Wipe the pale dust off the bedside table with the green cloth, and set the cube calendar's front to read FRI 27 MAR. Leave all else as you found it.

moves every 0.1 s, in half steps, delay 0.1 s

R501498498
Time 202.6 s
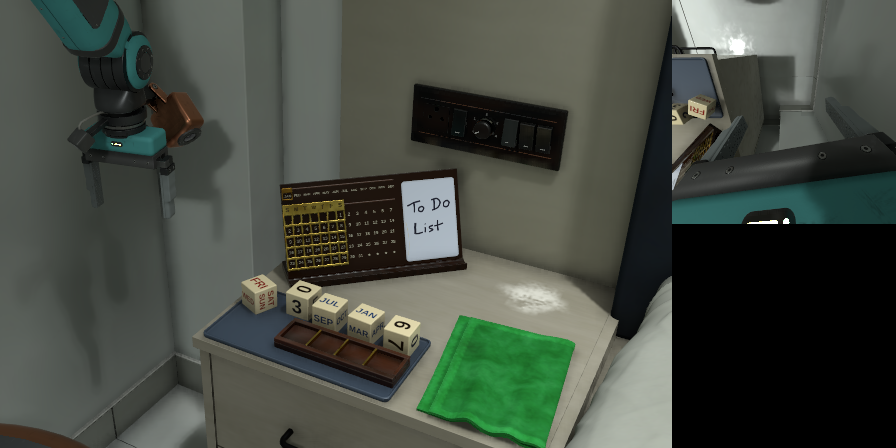C528 R429640528500600500404500527110

R518496487503500499500
R546496470505500498500
R582494448511502497500
R612492430514502496500
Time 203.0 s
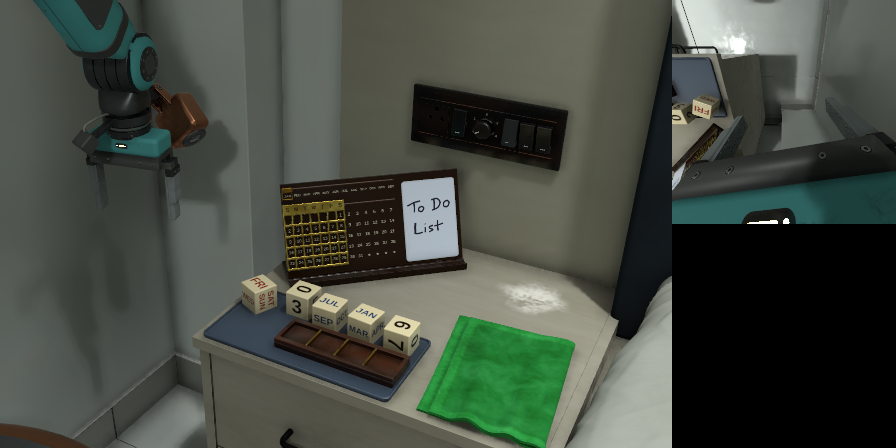C528 R434640525501600503404500527110

R632492418516502495500
R639492413516502495500
R643492411517502493500
R643492411517502493500
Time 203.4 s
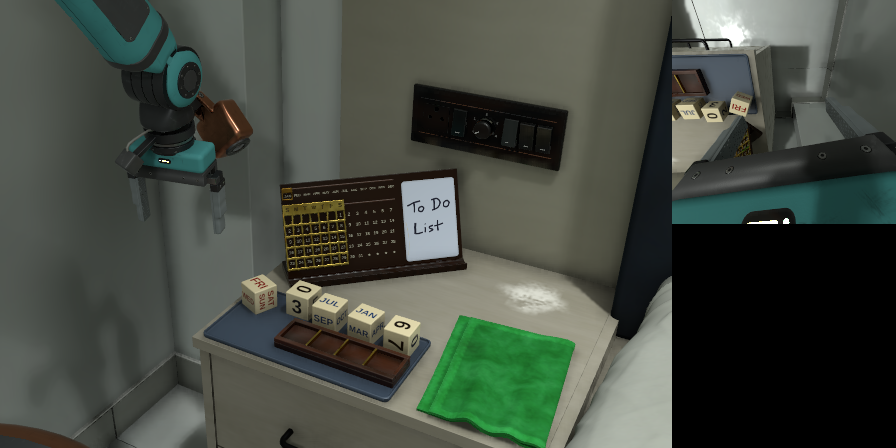C528 R455639513502599511404499529110

R644492409517502493500
R644492409517502493500
R645492410517502493500
R645492412518502492500
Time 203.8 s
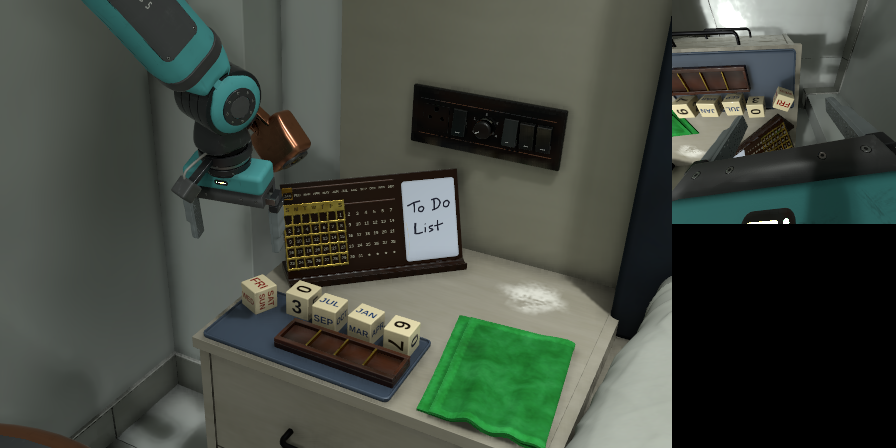C528 R480638497505597522404499530110

R645492412516502491500
R645492412516502491500
R644492409515502492500
R645492410517502493500
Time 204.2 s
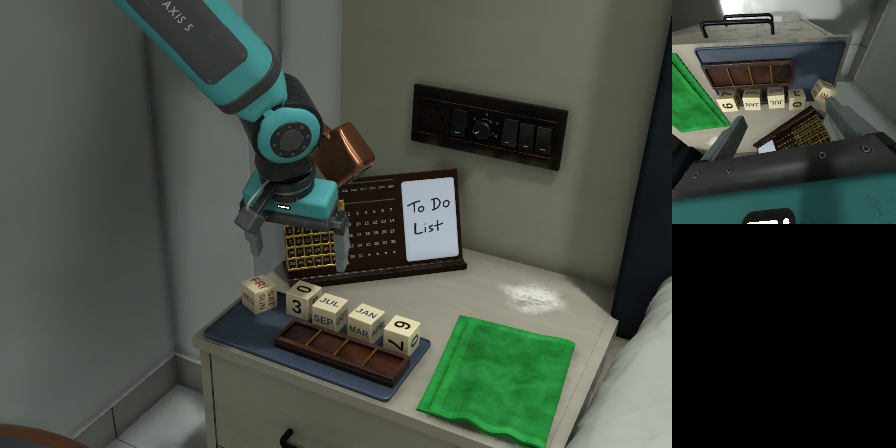C528 R502637484509595531405499530110

R644492409517502493500
R645490410517502493500
R643492411515502492500
R639492413515502492500
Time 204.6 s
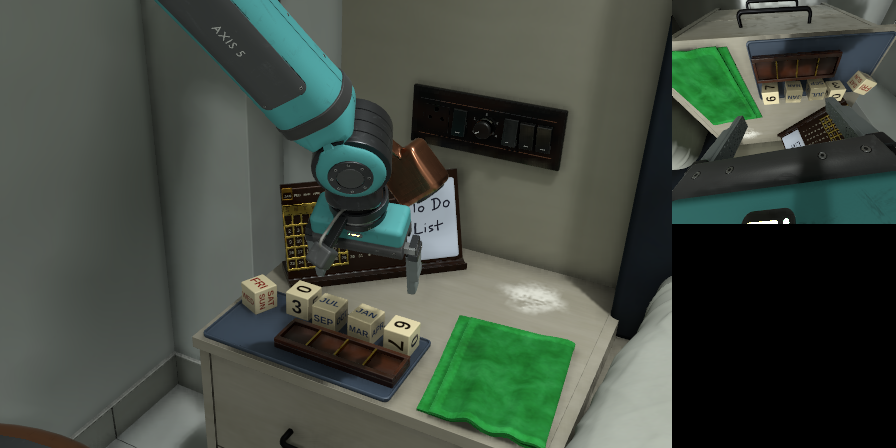C528 R522636472512592538405499531110

R619494425513500493500
R592492442510500494500
R556496464507500495500
R528496481
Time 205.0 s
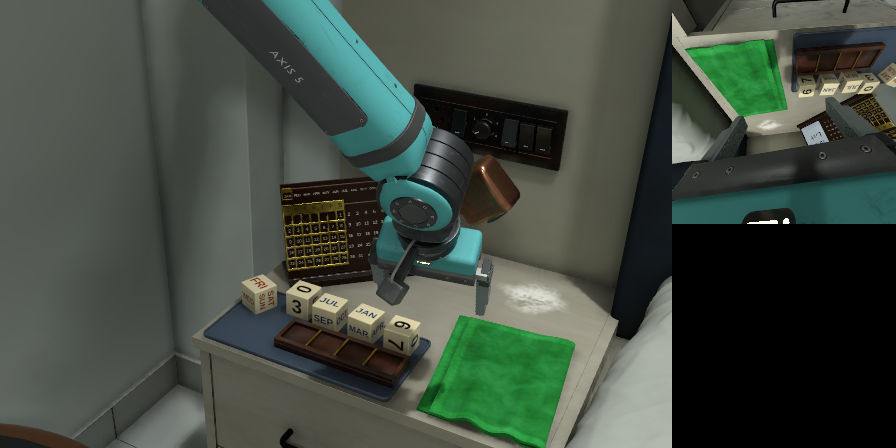C528 R539636461514588544405500531110

hold
hold
hold
hold
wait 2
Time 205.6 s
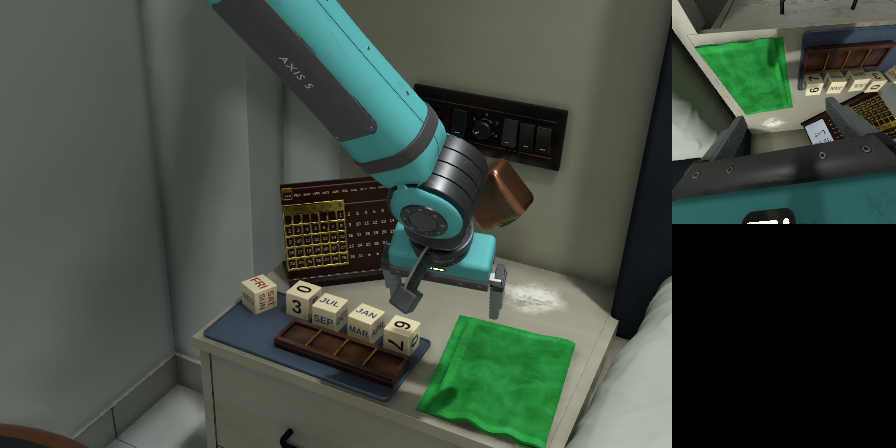C528 R540636461515588545405500531110

hold
R498494499
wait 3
R500498500497502501497
R504508505484506500500
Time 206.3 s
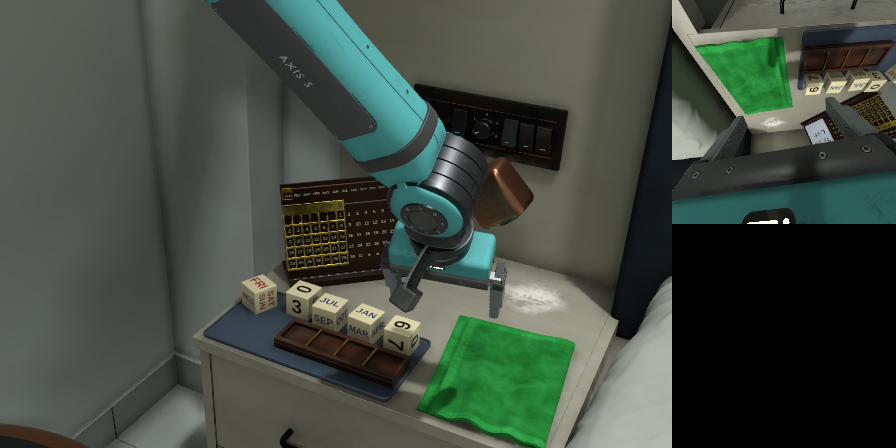C528 R540635461515588544405500532110

R512520511470512497500
R520530518460518490495
R525532518459522483500
R530534520468526476492
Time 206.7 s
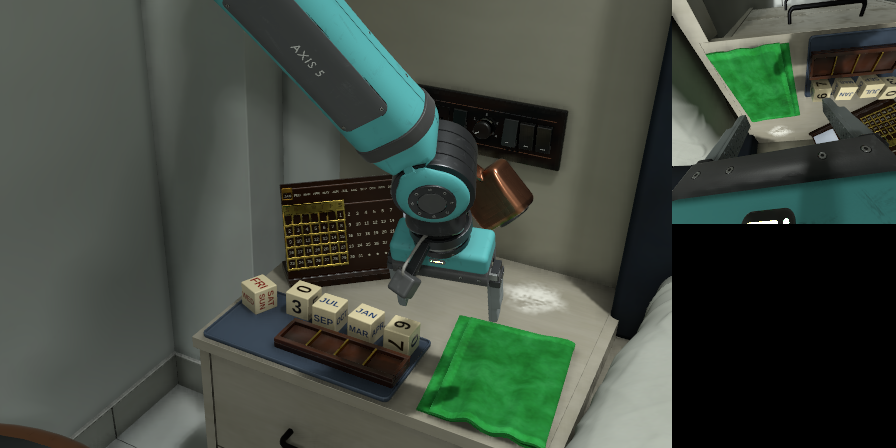C528 R542640463520594527408509538102

R532536524483526473500
R536542526494528469500
R533540527506524472489
R528532524512518477500
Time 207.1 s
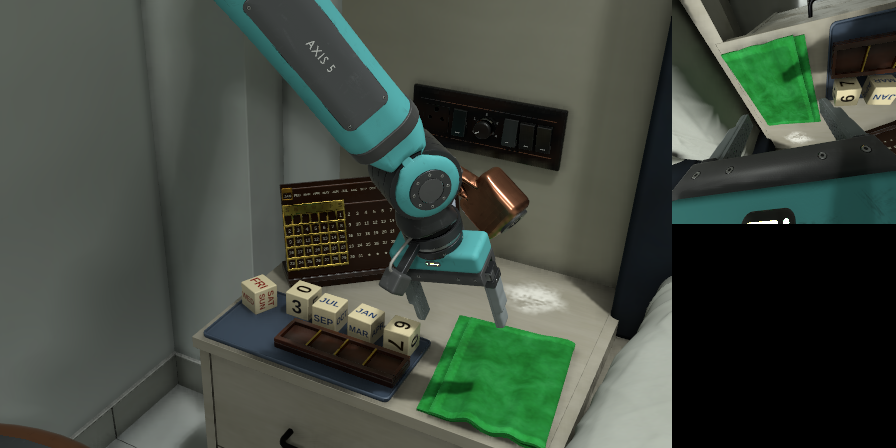C528 R548646466537591516417525550083

R521524520516512483500
R516520517516510488500
R516518513515510490500
R518520509513510489500
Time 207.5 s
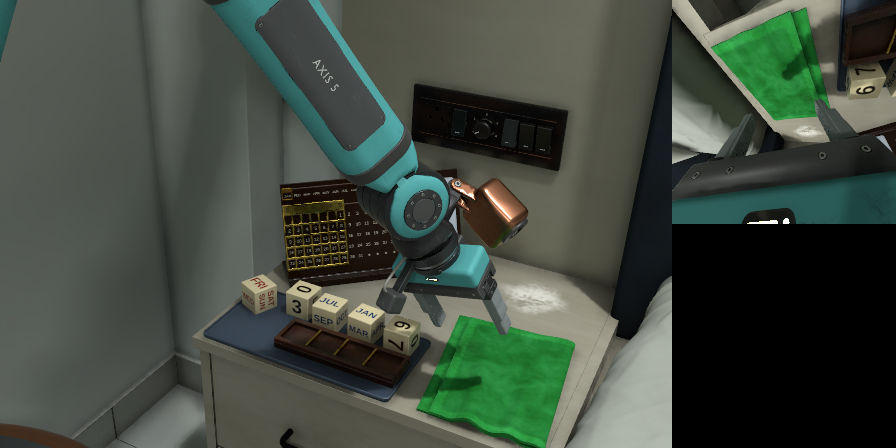C528 R551650470546587520423527557083

R521520507513510489500
R518520509515510490500
R516518513516508491500
R516520513518508492492
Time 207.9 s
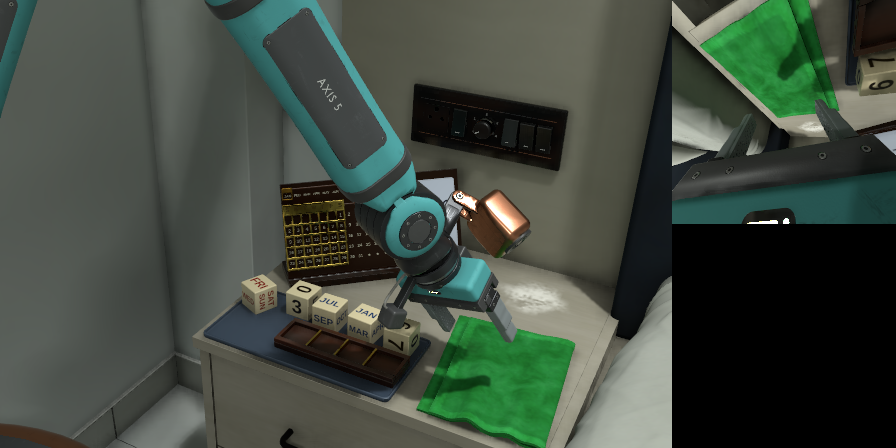C528 R554654472552582524428527564083

R523526517526510494500
R530536520535512494500
R536546526543514496497
R537558529546510499500
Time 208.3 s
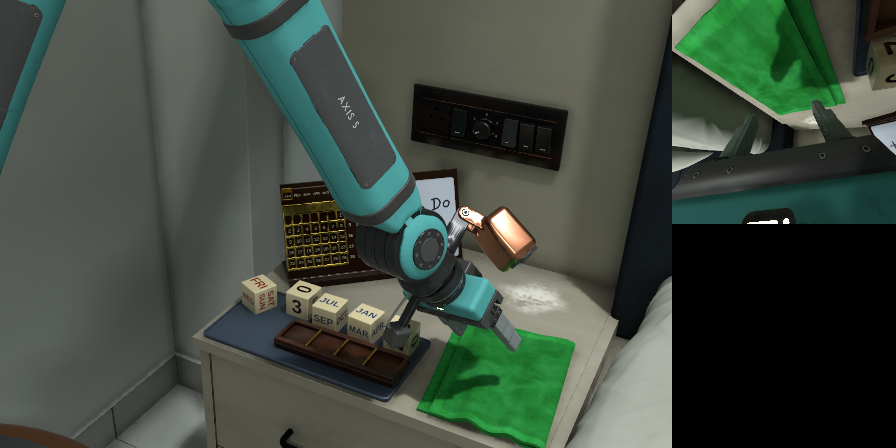C528 R558659475556576533432519571072

R537566529544506507500
R532564524534502509500
R524556519521500507495
R514536512
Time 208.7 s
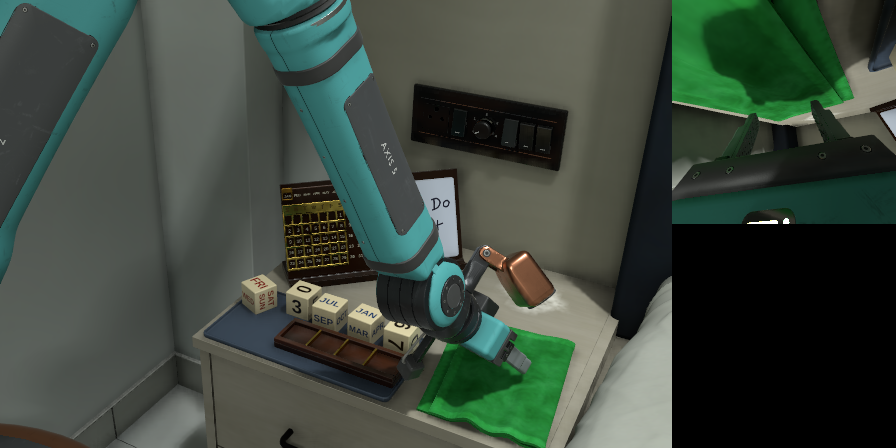C528 R564669479554570546434501575067

R507518508504500500488
R504506505
R503504504500500500490
R503504504500500500490
